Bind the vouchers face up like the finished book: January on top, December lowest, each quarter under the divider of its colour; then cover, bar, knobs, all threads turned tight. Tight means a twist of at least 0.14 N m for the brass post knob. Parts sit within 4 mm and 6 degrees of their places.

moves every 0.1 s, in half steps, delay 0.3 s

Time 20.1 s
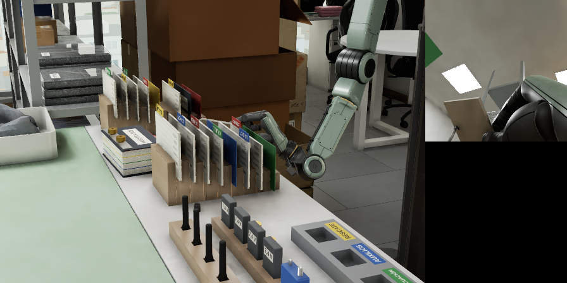C518 R515630674401503513499401515000t526548648i522565649m508554575r487552568e609591703

Rt500536482
R500502500
hold
hold
R498492500
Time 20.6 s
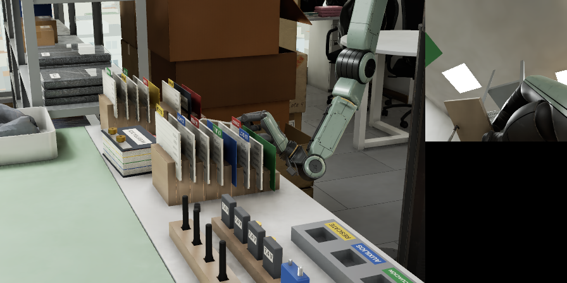C518 R515630674401503513499401515000t526548648i522565649m508554575r487552568e609591703

R498482500t499535482i507465480
R500478500
R500476500
R498476500
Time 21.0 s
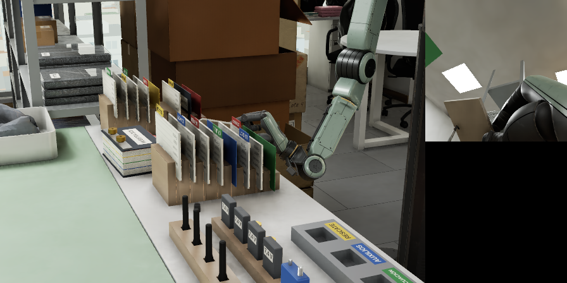C518 R515630673401503513498401515000t525548648i522565649m508554575r487552568e610591704

R500476500
R500474500
R500474500
R500474500t500534483i507464479
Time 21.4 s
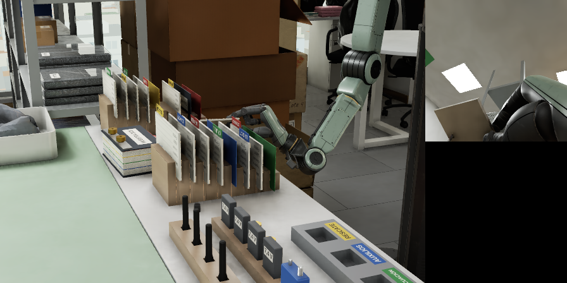C518 R515625674401504513498401515000t524548648i522565650m508554575r487552568e615593709

R500476500
R500478500
R502480500
R500486500
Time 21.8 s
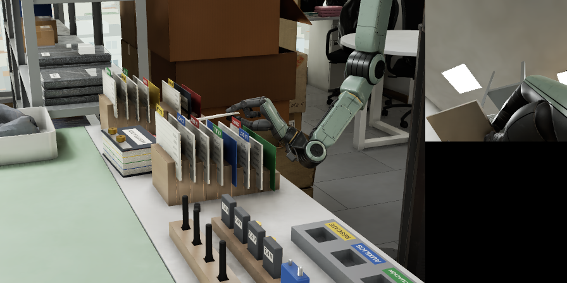C518 R515619674401504513498401515000t523549648i522566650m508554575r487552568e620594714

hold
hold
hold
R500500500508496499500
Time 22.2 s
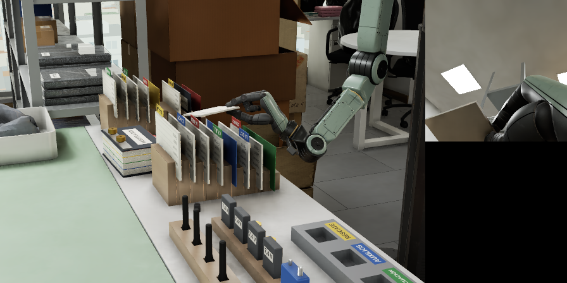C518 R515615673401504513498401515000t522549648i522566650m508554575r487552568e622595716

R502500500514496498500
R504500503517496497500
R502500502519496497500
R500500502518496499500t500534483i508463479
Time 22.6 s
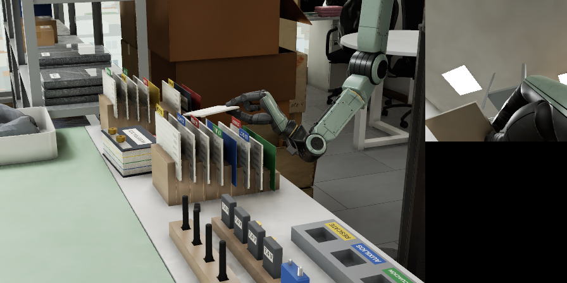C518 R514615673401504512498401512000t522549648i522566650m508554575r487552568e622595717

R500500500516496499500
R502500500517496497500
R502500500517496497500
R502498500510496500500
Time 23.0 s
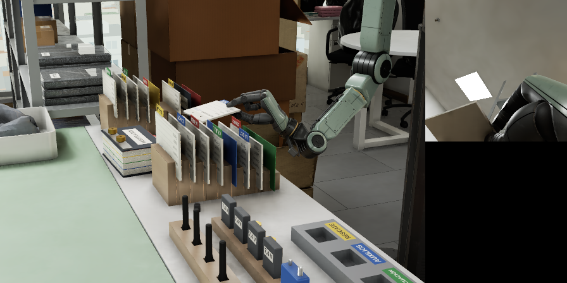C518 R515615674401504510495400498000t522549648i522566650m508554575r487552568e626595721

hold
R500500500500500500500
hold
hold
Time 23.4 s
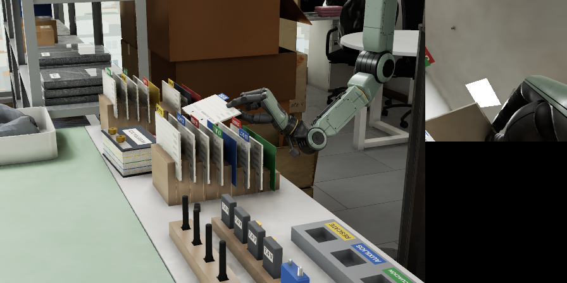C518 R515615674400505508494401487000t521549648i522566650m508554575r487552568e629595724

hold
hold
hold
R500498500t500533483i508462478
hold
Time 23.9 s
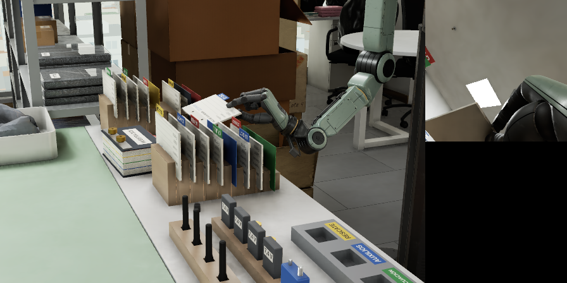C518 R515615674400505508494401487000t521549648i522566650m508554575r487552568e629595724

hold
hold
R500502500498500502500
R500504502494502501500
R500504502493502503500t508533484i507464479
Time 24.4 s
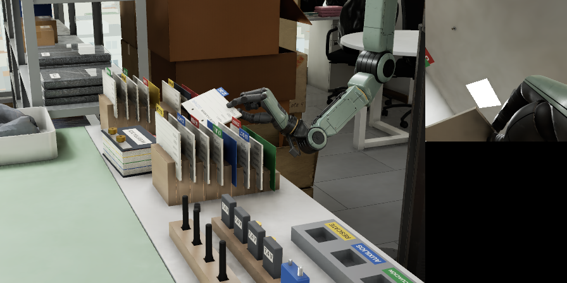C518 R515615674400505508494401487000t517549647i522565650m508554575r487552568e629595724

R500506500494502501500
R500510500t515534484i506469482
R500514502
R500514502t517535483i506471482
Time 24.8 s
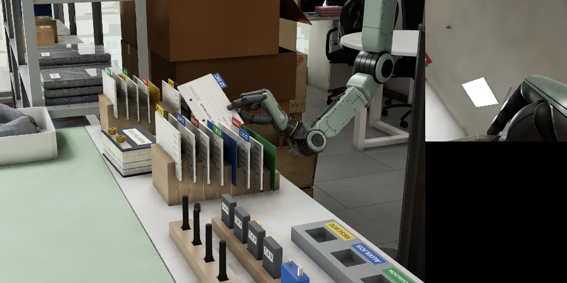C518 R515616674400504508496400492000t509549646i524560648m508554575r487552568e627595722

R498512502
R498512500
R498518500t518535484i506470483
R498534500
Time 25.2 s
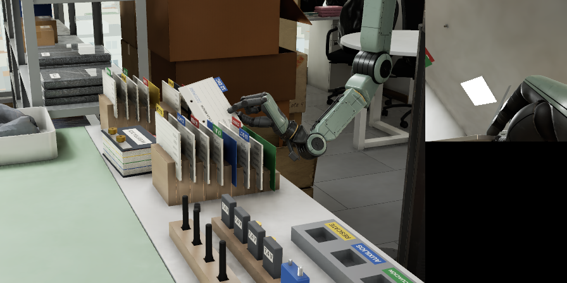C518 R515618674400504508496400493000t510549647i523560648m508554575r487552568e626595721

R498554500t518536483i506470483
R498556502t518537482
R498546500500502498500
R498526500
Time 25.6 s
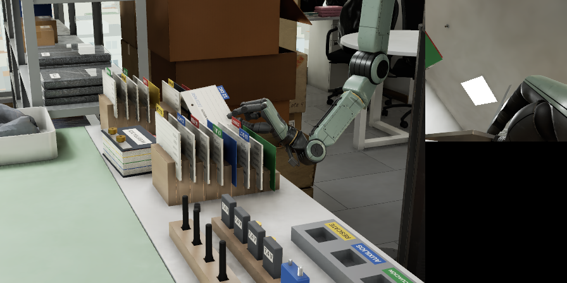C518 R515626674400503508496400493000t512547648i523562648m508554575r487552568e620594716

R498510500
hold
Rt517538481i506470483
R498500500
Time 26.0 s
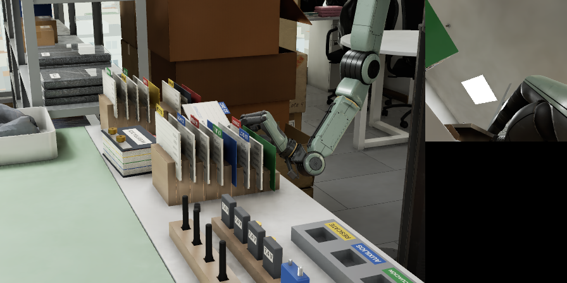C518 R515632674400503509496400493000t514547648i523562648m508554575r487552568e614593711

R498494500
R498484502
R500476502t517539480
R500474500
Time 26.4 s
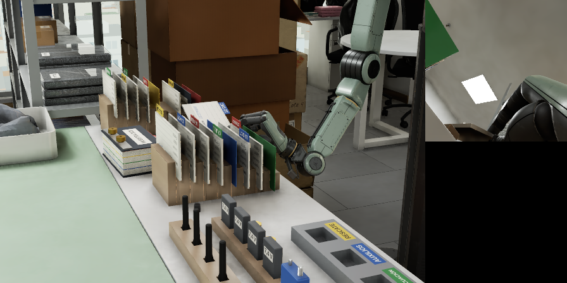C518 R515631674400504509496400493000t515546648i523562648m508554575r487552568e614593711

R500474500
R500474500
R502476500t518538481i506471484
R502478500
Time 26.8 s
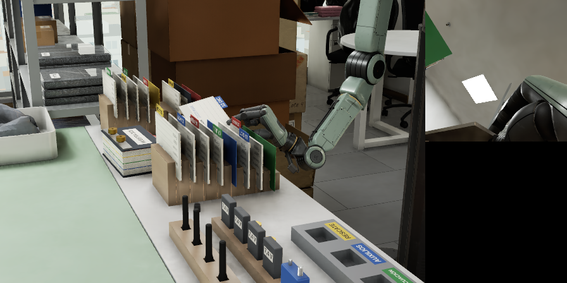C518 R515627674401504509495400493000t515547648i523562648m508554575r487552568e619594715

R502486500t519538480
R502494502
hold
hold
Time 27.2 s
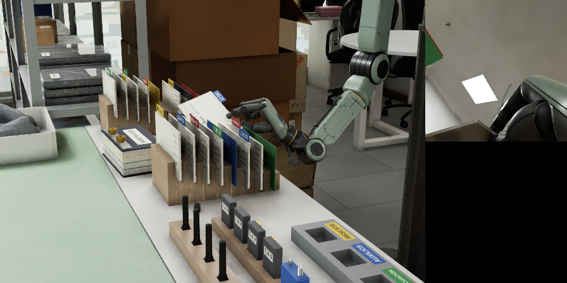C518 R515622674401505509495400493000t515547648i523562649m508554575r487552568e623595719

hold
R502498498496502501500
R501498496491504503500
R499496494487506502500
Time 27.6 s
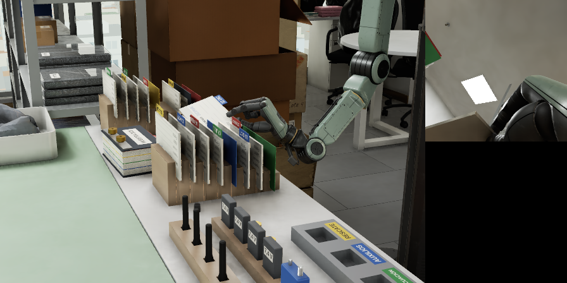C518 R515622674401504509495400493000t519547648i523563649m508554575r487552568e623595719

R499496494485506504500
R501496496485506504500t498534483i507469483
R501496494486508502500t490527486i507469482
R503498494486506502500
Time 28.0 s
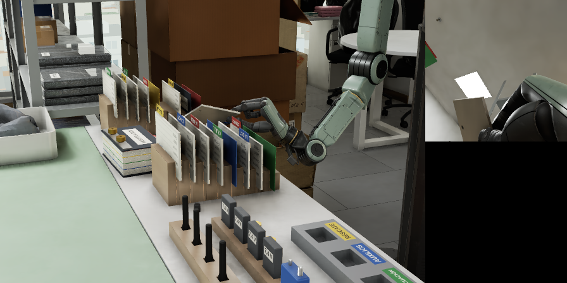C518 R515621673401504512496400501000t536552646i522563649m508554575r487552568e621595717

R503498494487504502500t488527487i507468482
R503498494492504501500
R503498494494502499500t486528486i507468481
R503498496496500499500
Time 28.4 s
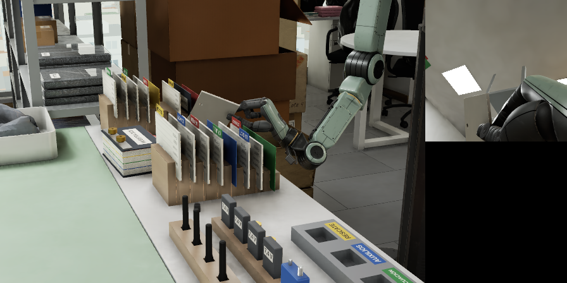C518 R515620673402503517499401511000t539554645i523562649m508554575r487552568e617594712

R502498498t485528486i507467481
hold
Rt483528486
Rt482526487i507469482
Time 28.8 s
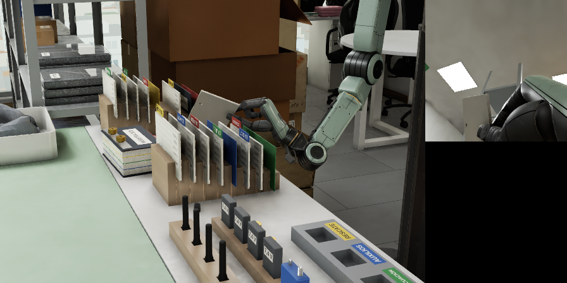C518 R515620673402503519499401514000t538553646i523563649m508554575r487552568e616593710

Rt479519491i505475487r499500499
Rt477515494i504478490
Rt477512495i504481491
Rt479512495i503483493
Rt487514494i503483493
Rt499513495i503485493
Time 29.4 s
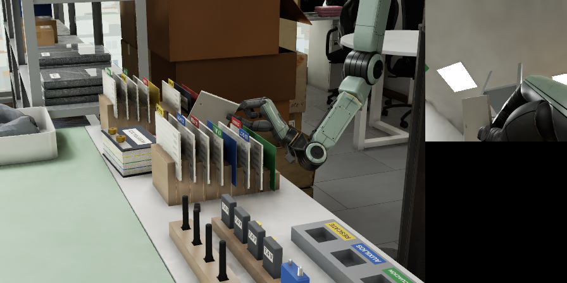C518 R515620673402503519499401514000t534551647i522563649m508554575r486552567e616593710

Rt506511497i503487495
R500500500i502489495
Rt506511497i501491496
R501504496497506504500t506511497
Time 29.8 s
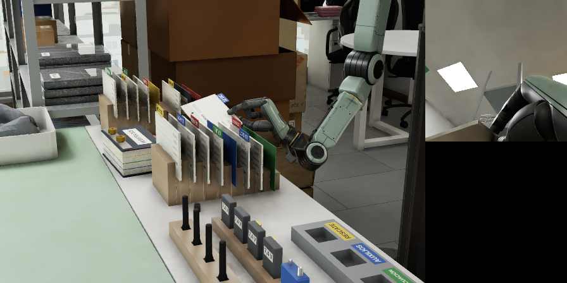C518 R515620672402504519499401515000t511547647i523562649m508554575r486552567e617594710

R503506492495510507500
R501504494493506505500t507511497i501491497
R500504500490502500500
R501502504488500498500t508511497
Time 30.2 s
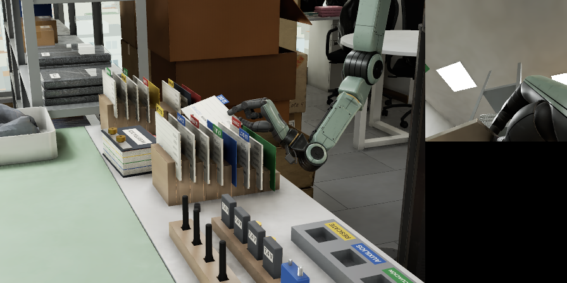C518 R515620672402503520501401516000t513547648i523563649m508554575r486552567e615593708

R501498504487500496500
R499500504487500494500
R500500502489500496500
R500500500t509511497i502491496
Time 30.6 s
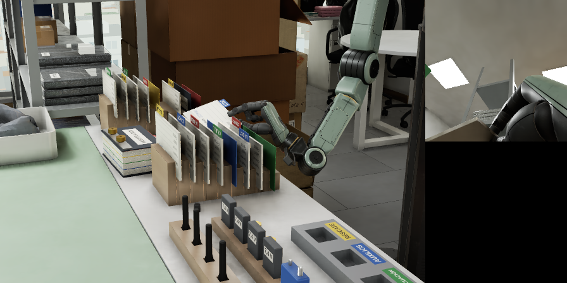C518 R515621672403503523503403523000t513547648i522563649m508554575r486552567e612592704

R500500500498500500500
hold
hold
R500514500t509512497i500492497
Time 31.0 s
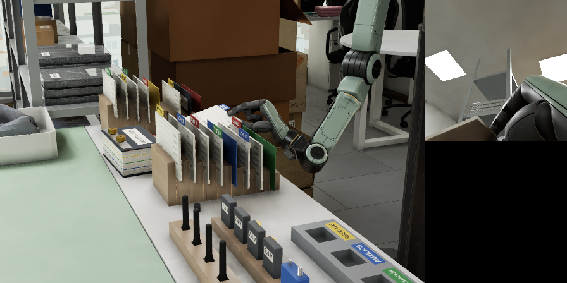C518 R515621673403508522500405530000t514547648i523563649m508554575r486552567e614592705

R500528500
R500532500
R498530500
R498518500
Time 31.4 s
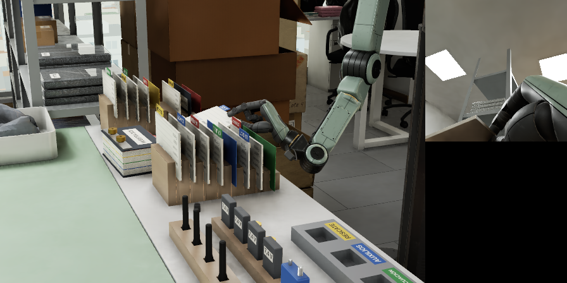C518 R515623673403508522499405531000t515546648i523563649m508554575r486552567e613592704

hold
hold
R502500500506500499500
R504502501512500500500t506513496
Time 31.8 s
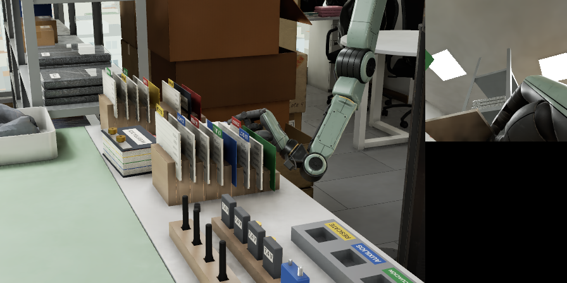C518 R515629673403507522500405530000t518546649i522564649m508554575r486552567e607589697

R504502503516500499500
R502500500519500497500
R502502500512500500500
R502506502506500501500
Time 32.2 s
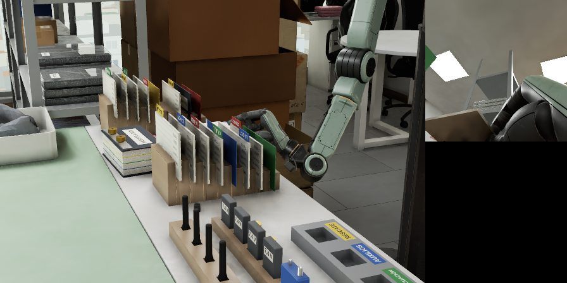C518 R516629673403506523500404526000t519546649i522565649m508554575r486552567e607589698

hold
hold
hold
hold
